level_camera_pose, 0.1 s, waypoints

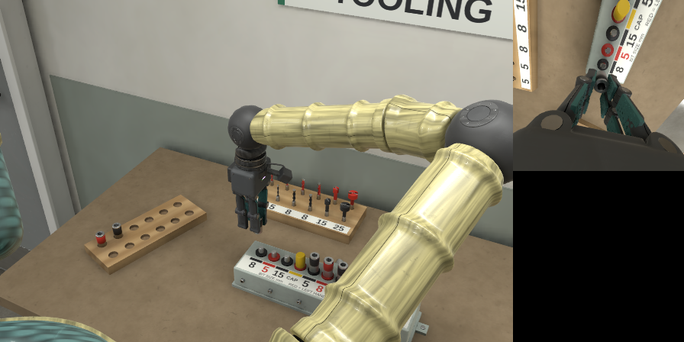R -23 794 982, 0 100 0, -47 0 -88, 19. Base. Camera 942, -1 56 83, 100 2 0
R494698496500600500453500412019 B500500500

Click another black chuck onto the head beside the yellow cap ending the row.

R508698488500600500453500412000
